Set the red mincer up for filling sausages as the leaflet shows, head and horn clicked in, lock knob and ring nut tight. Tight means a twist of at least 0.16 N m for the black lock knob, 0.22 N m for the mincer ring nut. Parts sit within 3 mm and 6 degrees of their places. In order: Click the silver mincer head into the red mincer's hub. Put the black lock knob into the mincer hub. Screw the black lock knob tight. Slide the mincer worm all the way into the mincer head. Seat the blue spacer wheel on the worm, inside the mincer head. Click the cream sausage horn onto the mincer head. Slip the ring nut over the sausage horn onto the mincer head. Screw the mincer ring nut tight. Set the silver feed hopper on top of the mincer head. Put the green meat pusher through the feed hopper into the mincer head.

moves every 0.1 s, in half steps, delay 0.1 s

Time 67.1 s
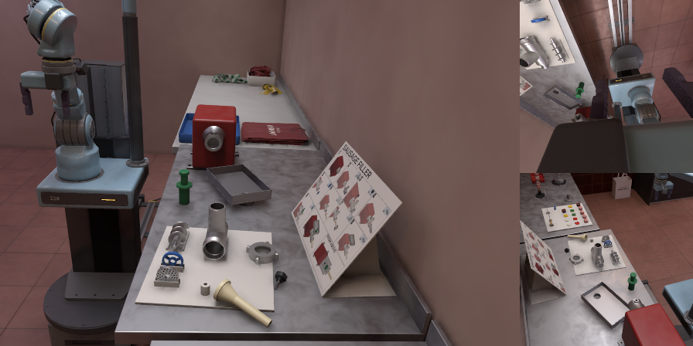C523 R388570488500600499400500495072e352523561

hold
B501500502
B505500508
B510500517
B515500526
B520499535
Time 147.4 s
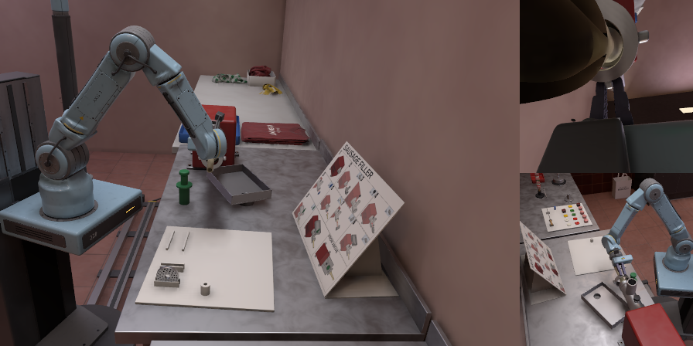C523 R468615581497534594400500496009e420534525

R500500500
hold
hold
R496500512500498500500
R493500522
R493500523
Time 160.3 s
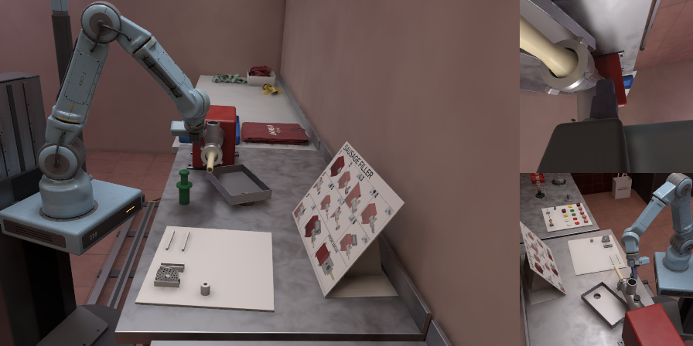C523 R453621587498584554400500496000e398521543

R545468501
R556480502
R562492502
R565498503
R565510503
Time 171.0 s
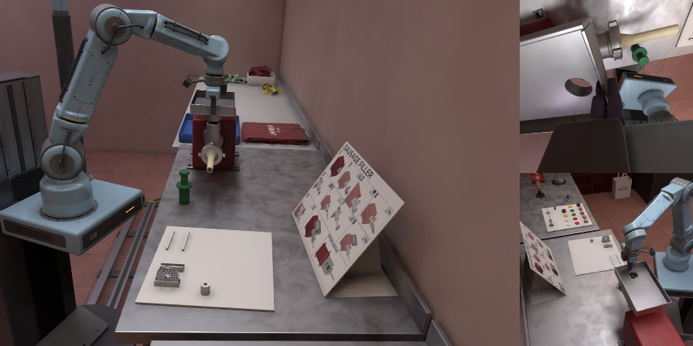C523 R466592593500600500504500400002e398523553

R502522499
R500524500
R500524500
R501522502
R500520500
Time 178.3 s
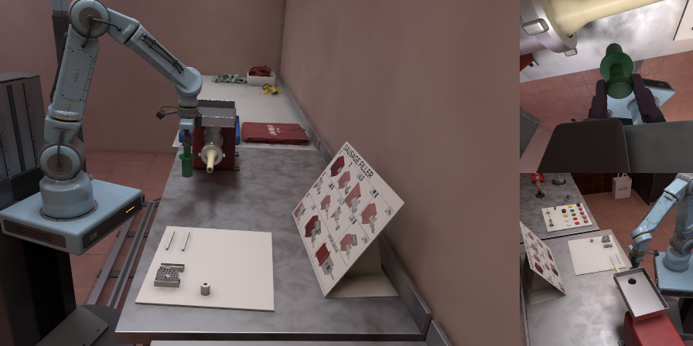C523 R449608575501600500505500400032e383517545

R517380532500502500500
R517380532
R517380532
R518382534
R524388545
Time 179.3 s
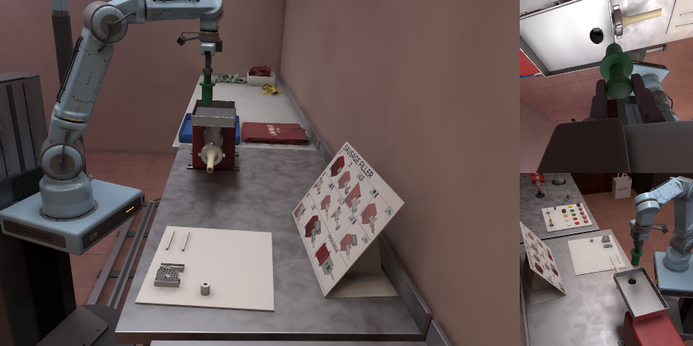C523 R462560601500600500504500400032e397522554

R512562523
R506548506
R500526500
R500510500
hold
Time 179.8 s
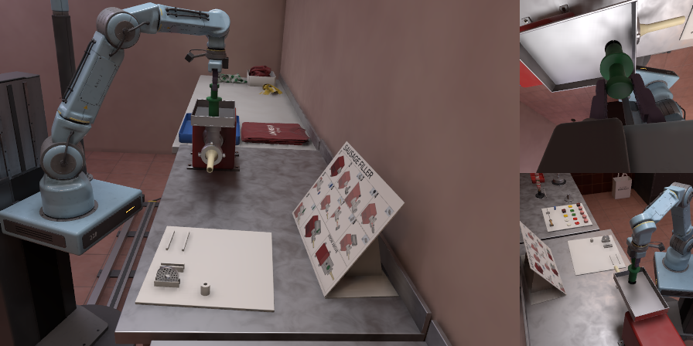C523 R466573607501600500504500400032e401525558

hold
R499500498
hold
hold
R500510500
R499520498503500501500
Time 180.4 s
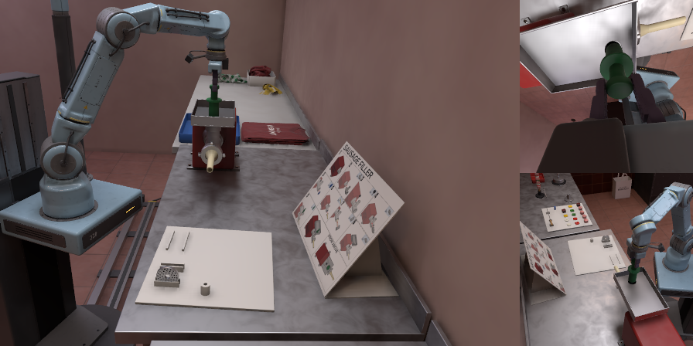C523 R466574607501600500504500400032e401525558

R499528498
R499530498
R498540501
R500546500
R500548500
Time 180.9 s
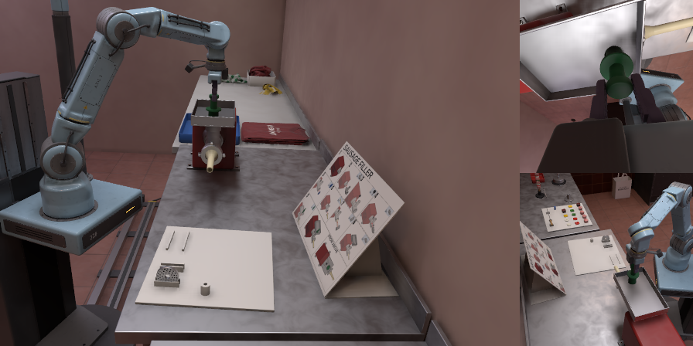C523 R466583607500600501504501400032e401525557

R500546500
R500536500
R500522500
R499510498
hold
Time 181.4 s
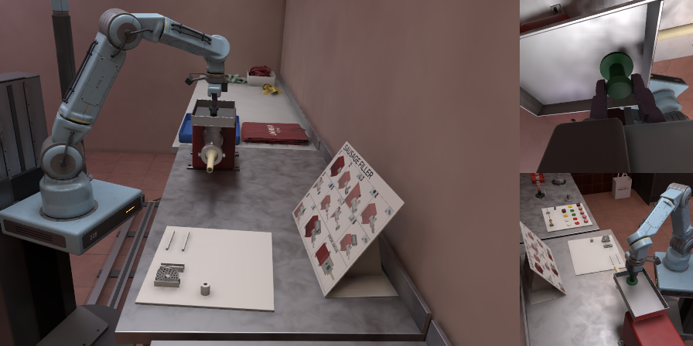C523 R466592607500600501504501400032e403526557

hold
R500500500
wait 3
R500500500500500500516
hold
hold
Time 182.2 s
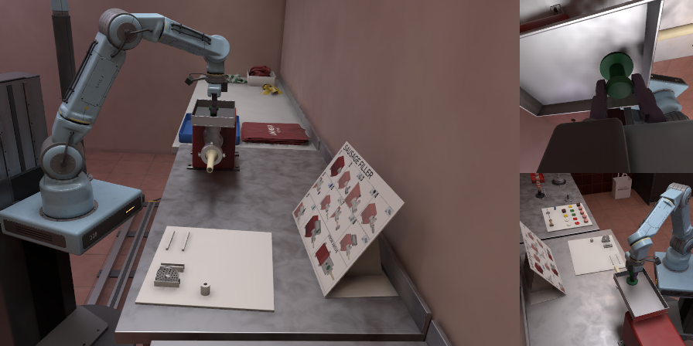C523 R466592607500600501504501400036e403526557

hold
hold
hold
R500484500
R499468503500500500524
R499450504
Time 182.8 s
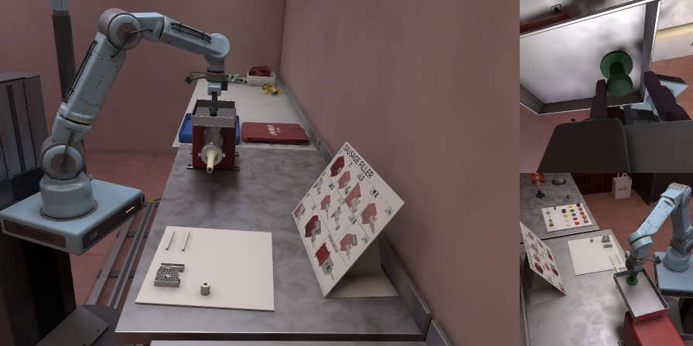C523 R466590607500600501504501400048e403525557

R499440504
R501428502
R501422502
R501438502
R500460500
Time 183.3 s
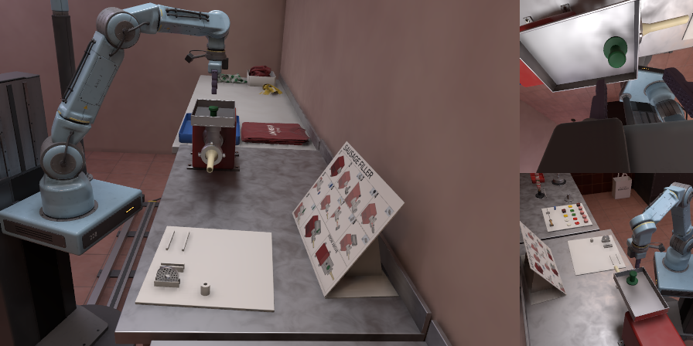C523 R466570608500600501504501400072e401525558

R500480500
hold
hold
hold
hold
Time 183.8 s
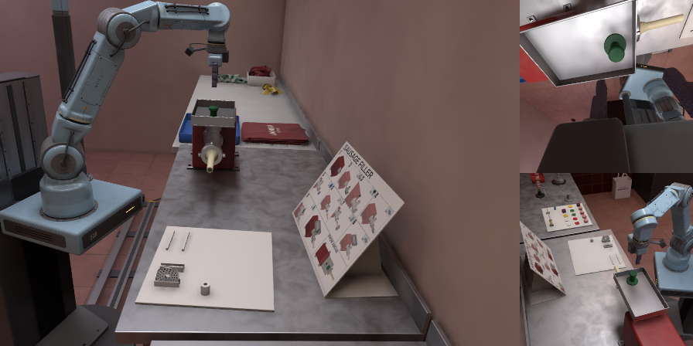C523 R466568608500600501504501400072e402525558

hold
hold
hold
hold
hold
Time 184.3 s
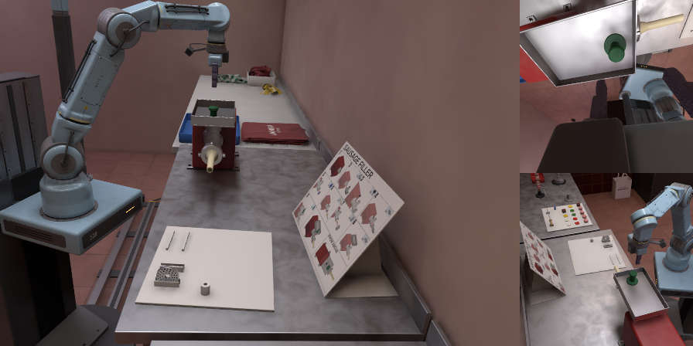C523 R466568608500600501504501400072e402525558

done
